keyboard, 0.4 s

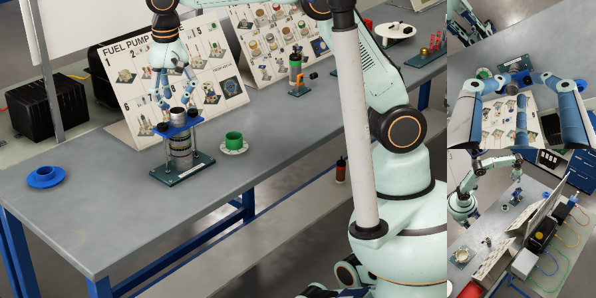R -156 667 1359, 0 100 0, -99 0 14, 42, tips 0 -29 147, 25 14 147, -25 14 146. Base. Camera 910, -3 51 86, 100 5 0

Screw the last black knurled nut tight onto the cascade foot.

> d24 s25 q14
